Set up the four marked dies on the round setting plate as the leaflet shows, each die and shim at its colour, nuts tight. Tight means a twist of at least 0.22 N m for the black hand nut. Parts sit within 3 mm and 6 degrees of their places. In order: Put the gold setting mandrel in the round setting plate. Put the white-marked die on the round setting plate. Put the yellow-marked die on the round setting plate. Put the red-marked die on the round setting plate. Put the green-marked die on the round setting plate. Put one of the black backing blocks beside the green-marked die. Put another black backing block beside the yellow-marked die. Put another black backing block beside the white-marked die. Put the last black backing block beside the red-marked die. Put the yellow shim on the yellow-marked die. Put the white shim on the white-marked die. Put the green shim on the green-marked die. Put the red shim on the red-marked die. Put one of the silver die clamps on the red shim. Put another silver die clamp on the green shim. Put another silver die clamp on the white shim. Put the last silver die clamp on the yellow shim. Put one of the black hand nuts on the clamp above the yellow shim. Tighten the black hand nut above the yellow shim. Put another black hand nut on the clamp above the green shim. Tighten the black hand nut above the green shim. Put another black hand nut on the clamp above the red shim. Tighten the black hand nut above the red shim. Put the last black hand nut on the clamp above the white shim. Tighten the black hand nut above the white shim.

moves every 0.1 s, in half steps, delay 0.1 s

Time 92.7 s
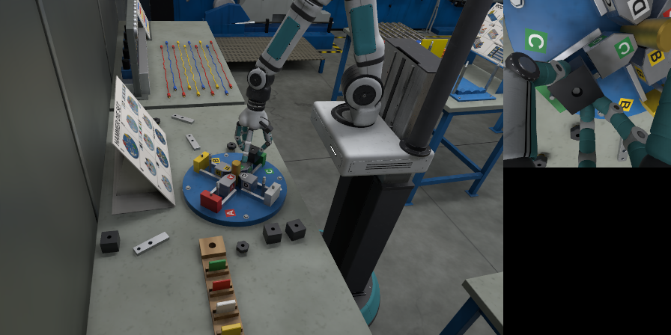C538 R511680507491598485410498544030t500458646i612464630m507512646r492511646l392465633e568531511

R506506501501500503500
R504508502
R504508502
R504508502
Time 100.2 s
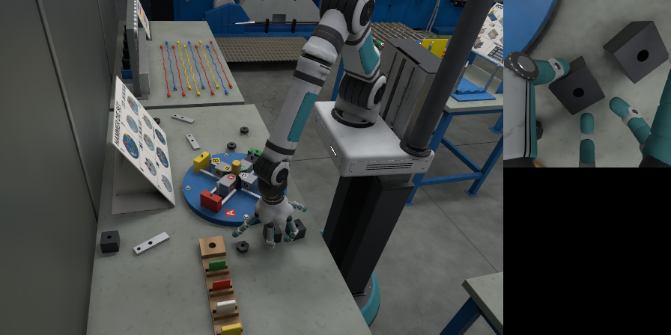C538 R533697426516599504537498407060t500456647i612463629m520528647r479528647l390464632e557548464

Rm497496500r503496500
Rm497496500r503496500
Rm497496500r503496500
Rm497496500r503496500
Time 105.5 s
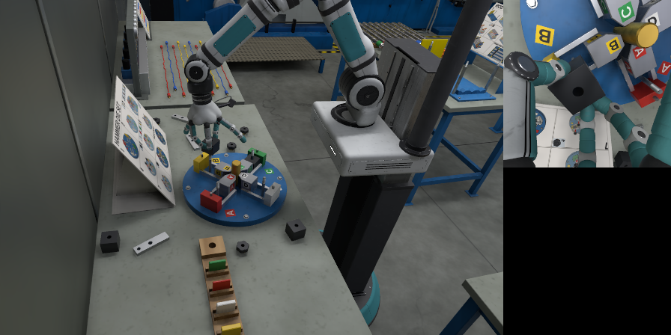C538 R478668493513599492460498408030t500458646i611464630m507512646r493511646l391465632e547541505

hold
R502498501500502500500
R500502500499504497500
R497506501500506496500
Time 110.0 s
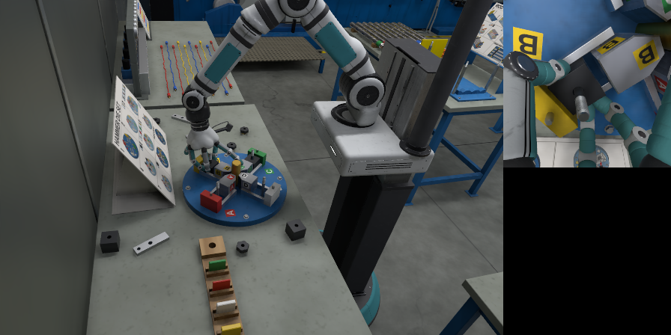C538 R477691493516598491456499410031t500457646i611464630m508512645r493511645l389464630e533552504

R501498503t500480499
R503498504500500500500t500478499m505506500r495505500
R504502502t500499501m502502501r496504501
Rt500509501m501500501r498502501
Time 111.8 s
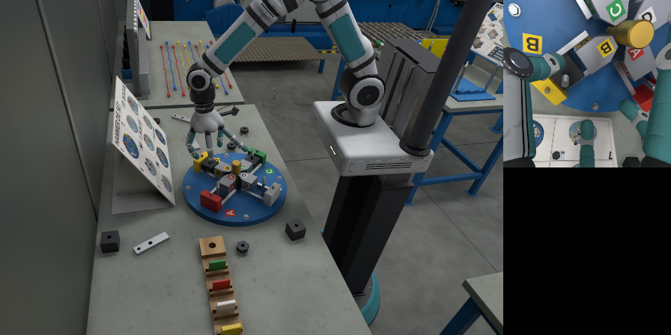C538 R483670487513599494449501414085t500449647i611464631m530540647r470541647l388464630e550539502

R577492433510526503500i503499497m500501500
R581510430510526503500
R580516432511526506500
R582516433510526507500
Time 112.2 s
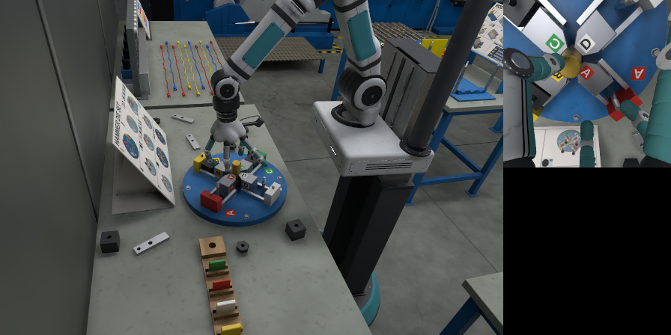C538 R500671472508600500433505426085t500450647i612464630m530541647r470541647l388464630e561534496

R582514433507526508500
R582516433507528508500
R580516432508528507500
R580516432507526508500
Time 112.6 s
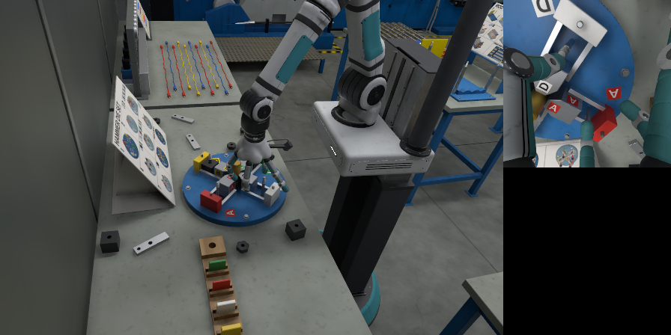C538 R518675457502600506419505441085t500450647i612464630m530541647r470541647l388464630e569533490

R580516432507526508500
R582516433507528508500
R579518434504528509500
R576520436504526509500
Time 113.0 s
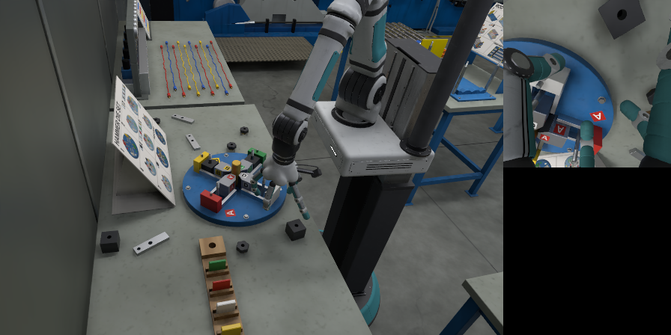C538 R535679443496599511409501459085t500450647i612464630m530541647r470541647l388464630e574533482

R567522443505522507500
R545528463503514504500
R520532484499508502500
R504522497
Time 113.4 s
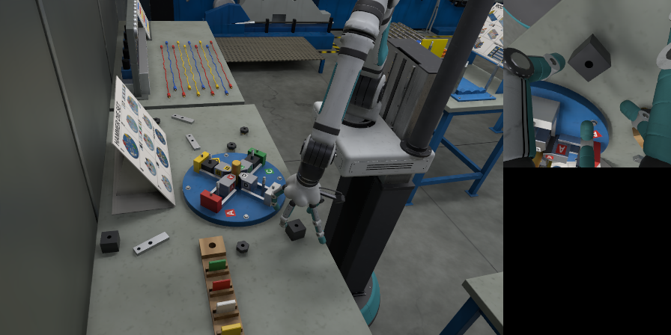C538 R546685434493599515405498470085t500450647i612464630m530541647r470541647l388464630e575537473

hold
R501498503
hold
R502502501
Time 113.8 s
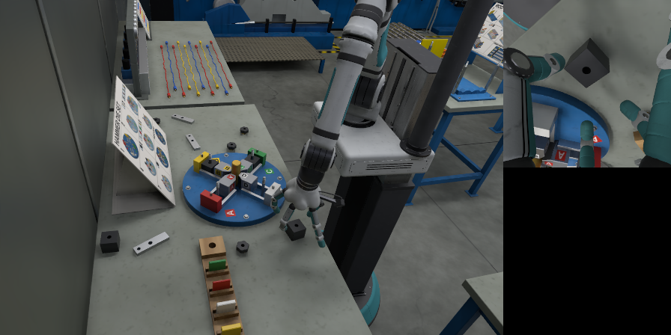C538 R546686434493599514405498470085t500450647i612464630m530541647r470541647l388464630e575537472

R500514500
R498528499500498500500
R500536500
R502538501
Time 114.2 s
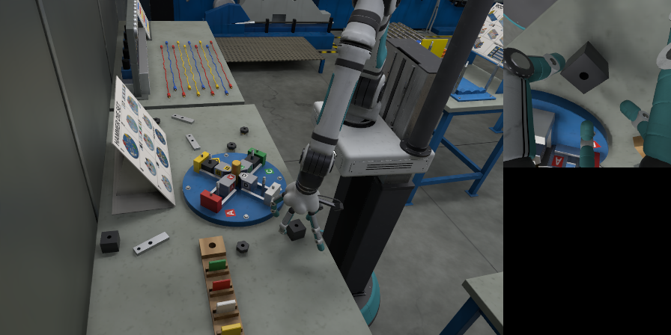C538 R546691433493599514405498469085t500450647i612464630m530541647r470541647l388464630e573540467

R501532503
R501522503
R501510503
hold
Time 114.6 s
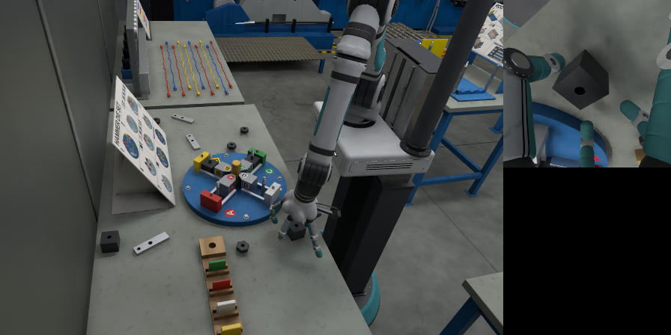C538 R546697433493599514405498469085t500450647i612464630m530541647r470541647l388464630e570543463

hold
Rt500502500i501500499m499499500r501498500l499500500
Rt500506500m497496500r503496500
hold
Rt500506500m497496500r503496500
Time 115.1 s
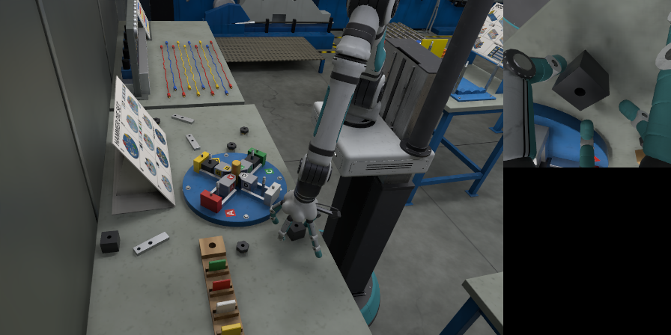C538 R546697433493599514405498469078t500454647i611464631m528538647r472538647l387464629e570543463

Rt500506500m497496500r503495500
Rt500506500m497496500r504495500
Rt500501500m497496500r504495500
Rt500500499m497496500r504495500
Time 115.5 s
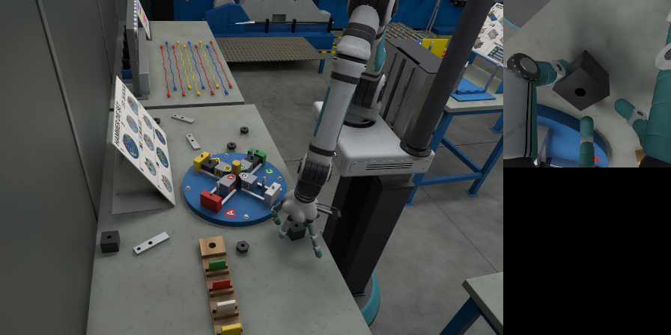C538 R546697434493599514405498469067t500458647i611464631m524534647r476533647l387464629e571543463

Rm497496500r504495500
R499500502m497496500r504495500
Rm497496500r504495500
Rm497496500r504495500
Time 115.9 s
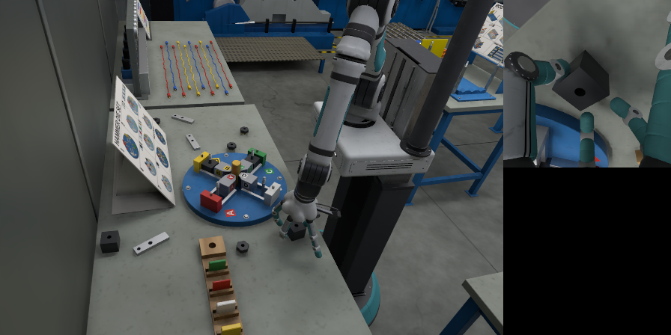C538 R546697433493599514405498469059t500457647i611464631m521529647r481527647l387464629e570543463

Rm497496500r503495500
Rm497496500r503495500
Rm497496500r504495500
Rm497496500r504495499
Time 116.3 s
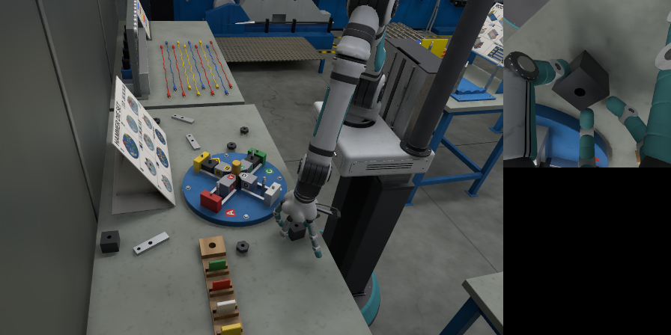C538 R546697433493599514405498469050t500457647i611464631m518524647r484521647l387464629e570543463

Rm497496500r504495499
Rm497496500r503495500
Rm497496500r503496500
Rm497495500r501498500
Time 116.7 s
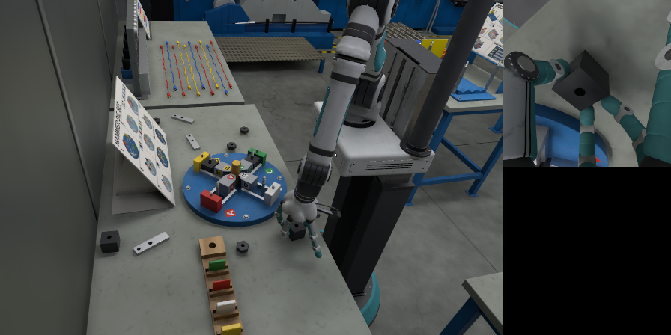C538 R546697433493599514405498469043t500457647i611464631m514520647r488517647l387464629e570543463

Rm497495500r500500499
Rm497495500
Rm497495500
Rm496495500
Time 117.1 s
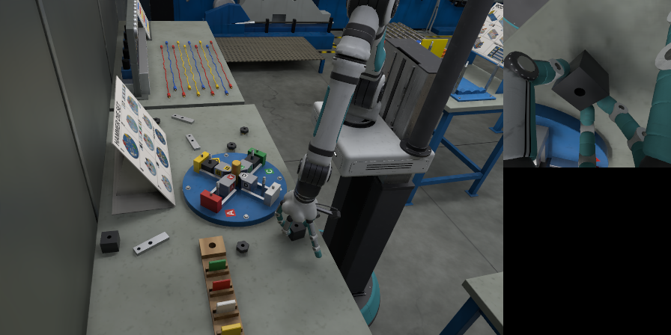C538 R546697433493599514405498469039t500457647i611464631m511514647r488517647l387464629e570543463

Rm496495499
Rt500506499m497496497r503496498
Rt500518494i499500501m492488491r508488493l503501503
Rt500528488i496501503m487481484r513482487l506502505
Rt500530487i494502505m487479484r512481487l506502505
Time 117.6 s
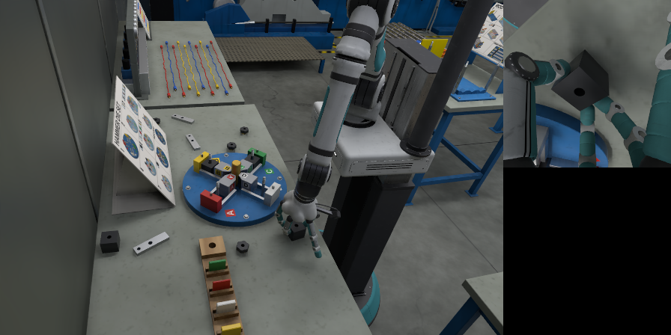C538 R545697433493599514405498469033t500459646i610464632m508513646r492515645l389464631e570543463

Ri494502505m489478484r509482488l506502505
R502494501i494502505r507482489l506502505
R501478503i494502505m490477484l506502505
R497458505500498500500i496501503l506502504
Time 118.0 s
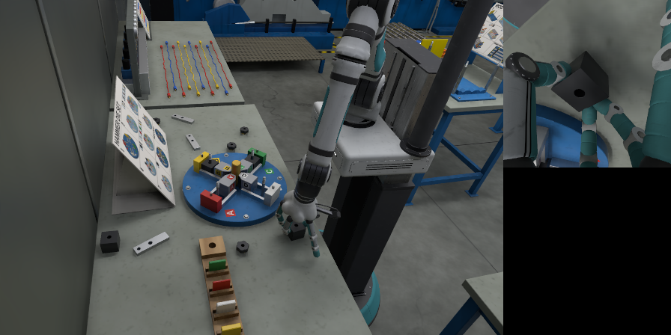C538 R546697433493599514405498469031t500459646i603466638m507513646r493514644l396467637e571542464

R489438521498490499500
R476426539498480499500
R465432556500474500500t500529487m491476484r506481489l504501502
R459442562500470500500m492476484l505501503
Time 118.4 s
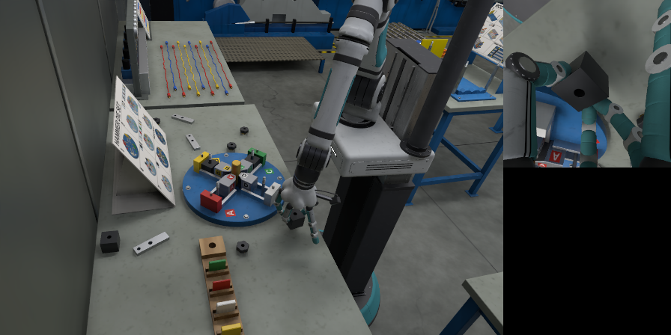C538 R541684439492599512409498459031t500459646i600467640m506513646r493514644l402468641e575534479

R458448566501466498500l505502503
R457448567502466501500
R457448567502466501500
R457448567502466501500m493475484r505481489l502500501
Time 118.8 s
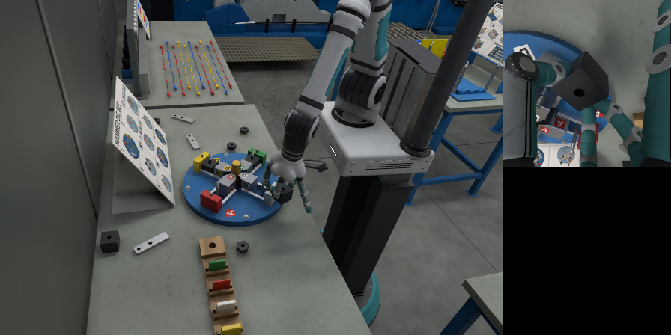C538 R532673453489599510421498438031t500459646i600467640m507512646r493514644l407470644e580529494

R458454564502470501500
R462462557502472501500
R475488539502480501500m494475483r504481489
R490512519502490501500
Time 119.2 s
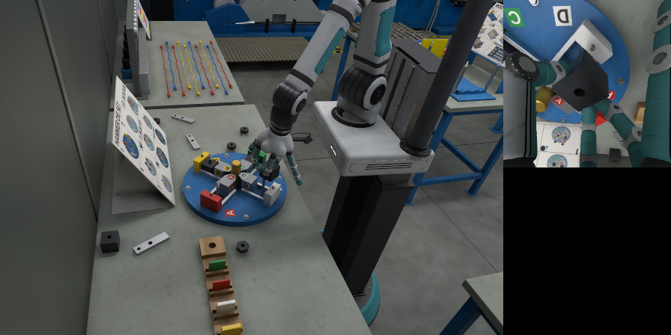C538 R523665465487599507437498422031t500459646i600467640m507512646r493514644l408470644e585527501

R496514507r503481490
hold
R501496503
Rm495475484r502481490
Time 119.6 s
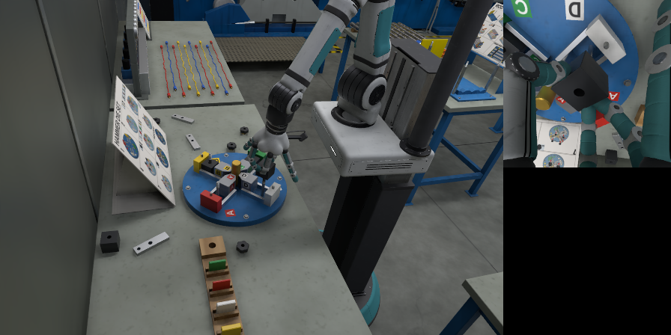C538 R522668467487599508439498421031t500459646i600467640m507512646r493513645l408470644e583528500

hold
hold
Ri506498496l492498495
Rl491497494
Ri506498496l491497494
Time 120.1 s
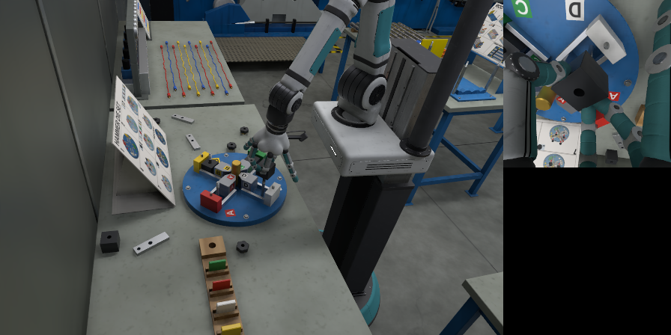C538 R522668467487599508439498421031t500459646i602467638m507512646r492513645l405469642e583528500

Ri506499495l491497493
Ri505499495l491497493
Ri505498495l491497493
Ri504498495l493498494
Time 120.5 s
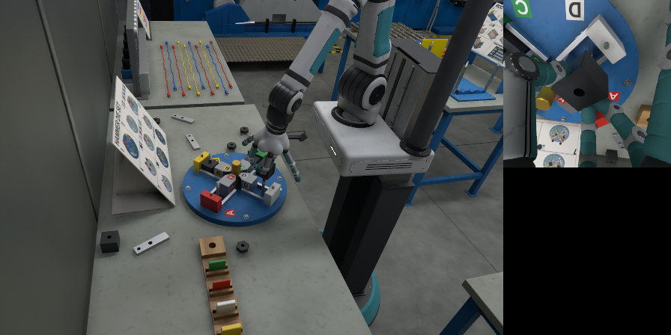C538 R522668467487599508439498421031t500459646i608465633m507512646r492513645l393465634e583528500

hold
hold
R502498501
R502502501503496499500
